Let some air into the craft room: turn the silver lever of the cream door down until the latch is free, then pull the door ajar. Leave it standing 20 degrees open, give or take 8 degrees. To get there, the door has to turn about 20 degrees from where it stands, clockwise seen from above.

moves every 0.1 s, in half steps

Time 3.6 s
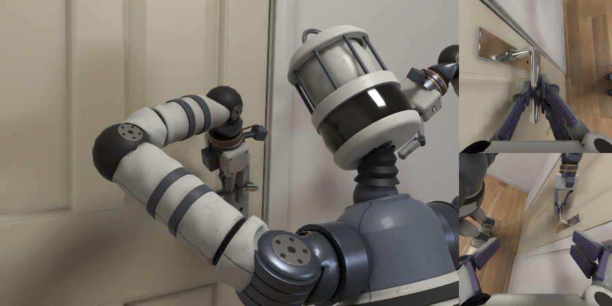C510 R575556624429566474436457564120e653574628 L505585619508581558554545429015e464552530

hold
L499506503508498489500
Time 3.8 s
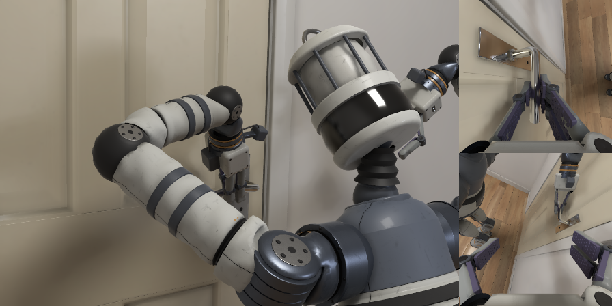C510 R575556624429566474436457564120e653574628 L505585619508581558554545429014e464552530

L500512504517498480500
L503516505520498474500
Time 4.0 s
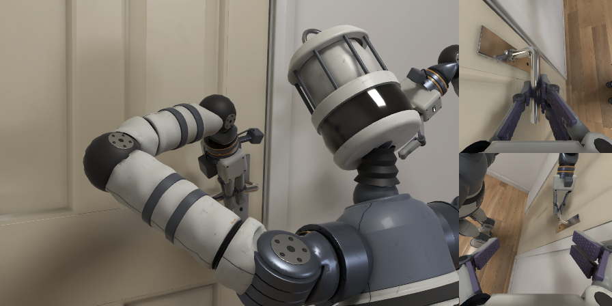C510 R575556624429566474436457564120e653574628 L505587619514576564558546433015e462555528

L504518507522498473500
L505518509521498471500
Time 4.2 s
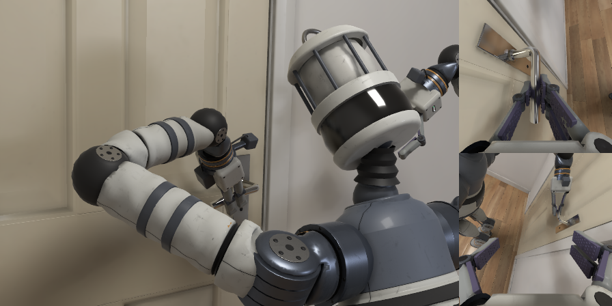C510 R575556624429566474436457564120e653574628 L505589619521568570562545436015e458559524

L507518510521498471500
L508516511520498469500
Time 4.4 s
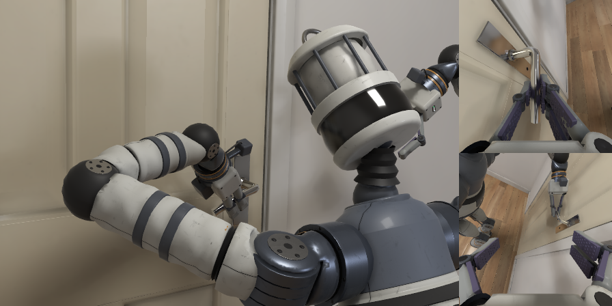C510 R575556624429566474436457564120e653574628 L506590620526563573566544439014e455564521

L508516511520498469500
L511514512521498471500
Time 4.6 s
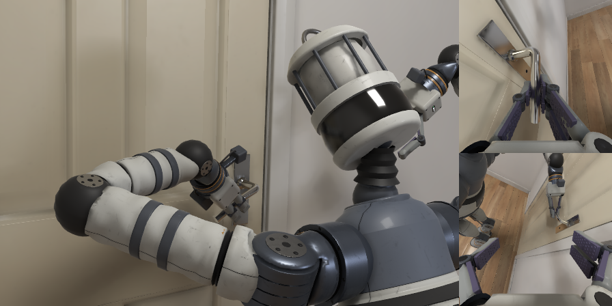C510 R575556624429566474436457564120e653574628 L507592620533551579571541443015e453569518

L511514512519498472500
L514508506513500477500
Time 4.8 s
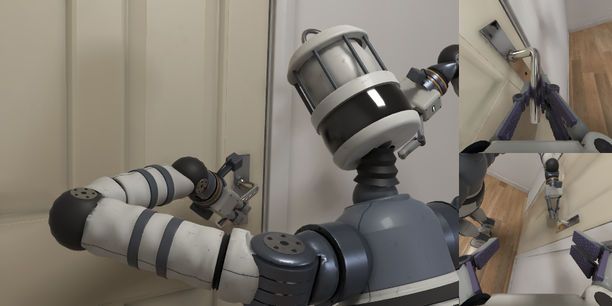C510 R575556624429566475436457564120e653574628 L507594621536544582574540446015e451574516

L518504495506502486500
L526500477502506492500e495514487
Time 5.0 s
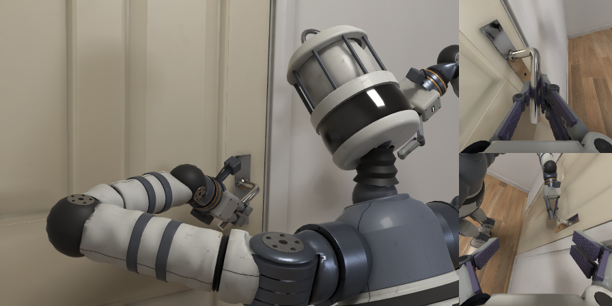C510 R575556624429566474436457564120e653574628 L508594621539540583576538446015e451576515

L535498459500508496500e498506483
L542496442496510502500e497496472
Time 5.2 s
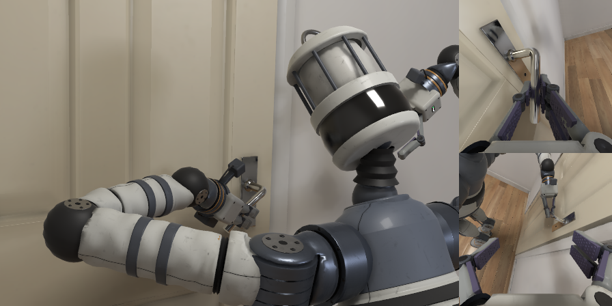C510 R575556624429566474436457564120e653574628 L512595615543539581573537443014e450577513

L544492429491512509500e499482469
L543488418486512516500e503470471
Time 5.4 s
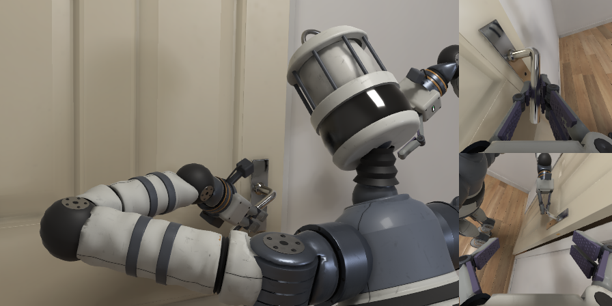C510 R575556624429566474436457564120e653574628 L516594607545545577568539438015e450576509

L540484413484514525500
L537482412483514527500
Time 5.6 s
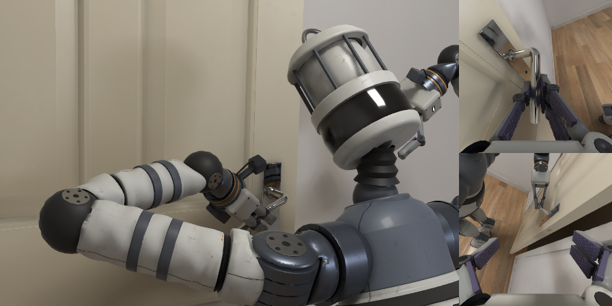C510 R575556624429566474436457564120e653574628 L520592597545554572560541431015e451572505

L534482414484512529500
L530482421484510529500
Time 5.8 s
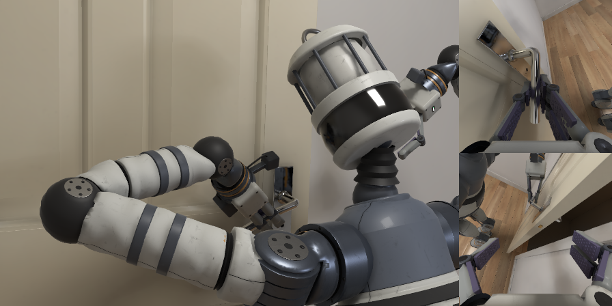C510 R575556624429566474436457564120e653574628 L523590588542562566551544426015e452567503

L526482430484510529500
L520484444488506524500
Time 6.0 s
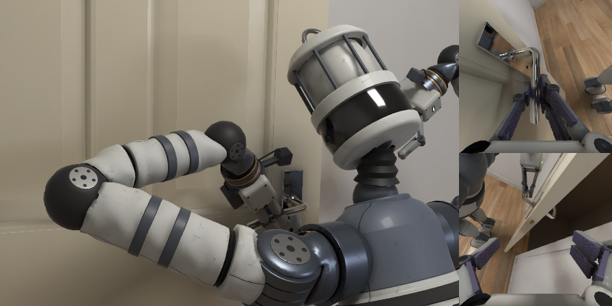C510 R575556624429566474436457564120e653574628 L525588580538570560543544421015e454562502

L515488460492504520500
L513490473494502514500
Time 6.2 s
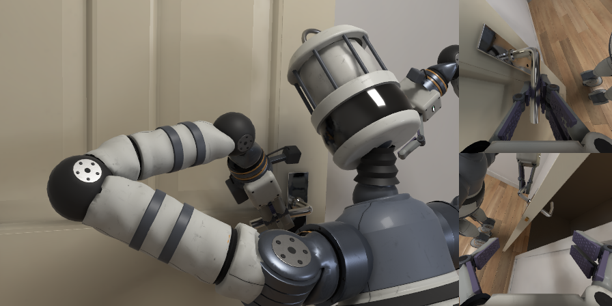C510 R575556624429566474436457564120e653574628 L526587576534574558538545419015e455559501

L510492481495500512500
L508492489496498509500
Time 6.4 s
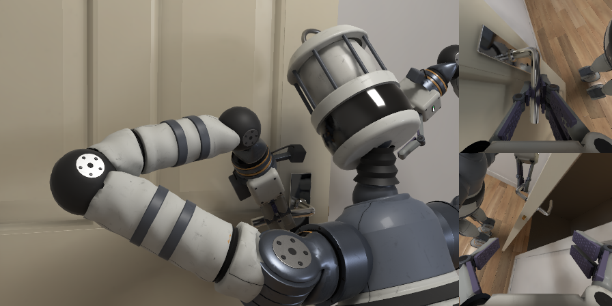C510 R575556624429566474436457564120e653574628 L526587575532576556536545418015e456557501

L505494497496496509500
L504494503497496506500
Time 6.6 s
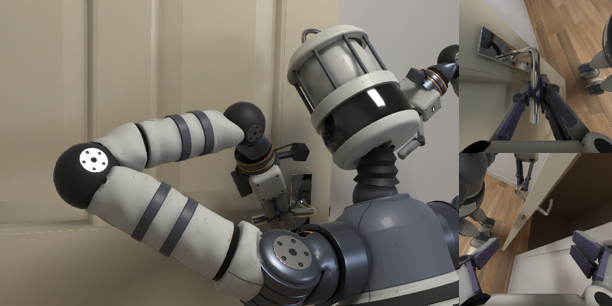C510 R575556624429566474436457564120e653574628 L526586574529578555534545417015e457555502

L504496503498496505500
L504496503498496505500
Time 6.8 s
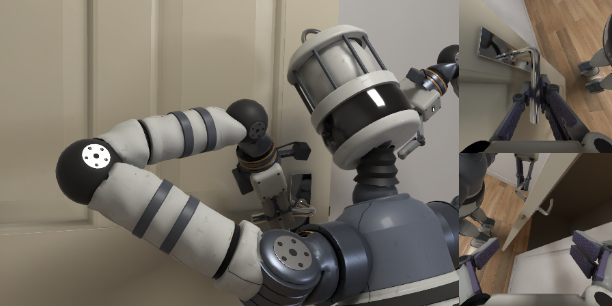C510 R575556624429566474436457564120e653574628 L526585574527579554533545417015e457554503

L505496502
L505496502499496503500
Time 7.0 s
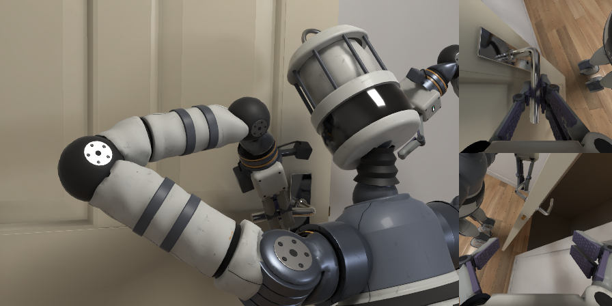C510 R575556624429566474436457564120e653574628 L526585574526580554532545417015e458553504

L504496500499496503500
L504496500498496505500
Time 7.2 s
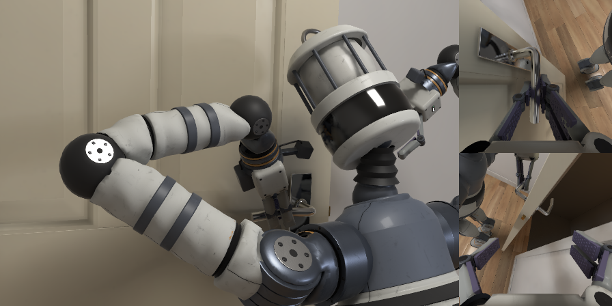C510 R575556624429566474436457564120e653574628 L526585574525581553531545417015e458552505

L504496500
L504496503499496503500
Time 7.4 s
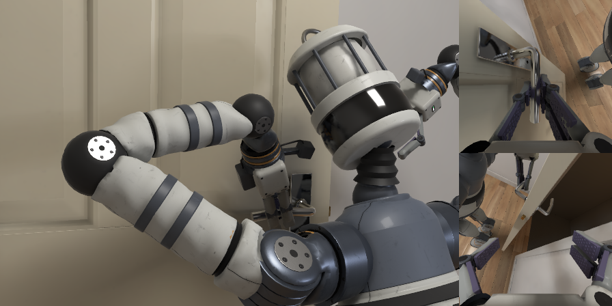C510 R575556624429566474436457564120e653574628 L526585574523582553531545416015e459551505

hold
hold
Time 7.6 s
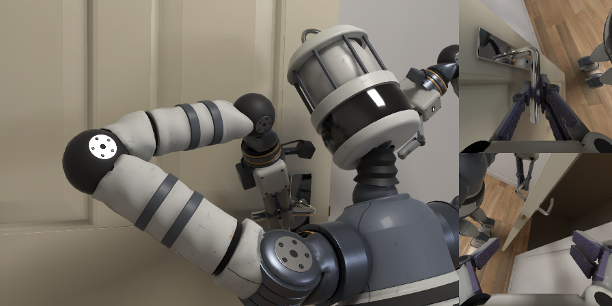C510 R575556624429566474436457564120e653574628 L526585574523582552531545416014e459551506

hold
L502500499500500500500
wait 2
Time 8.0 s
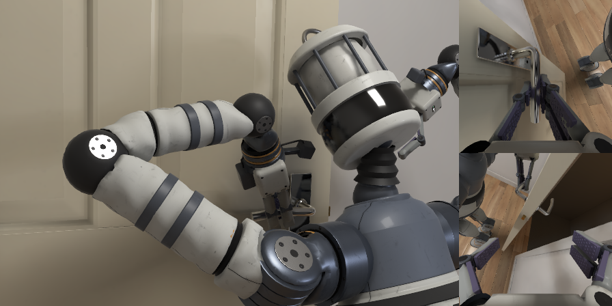C510 R575556624429566474436457564120e653574628 L526585574523582552530545416014e459551505

hold
L500500500500500500500
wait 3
L500500500500500500518
hold
hold
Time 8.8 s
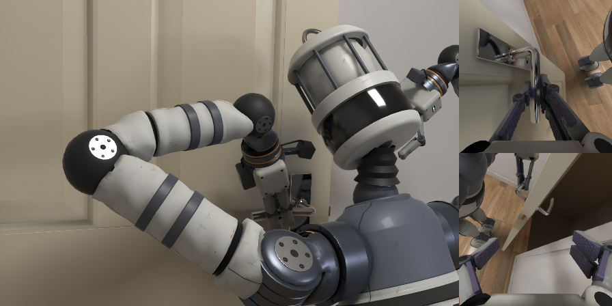C510 R575556624429566474436457564120e653574628 L526585574523582552530545416014e459551506

hold
hold
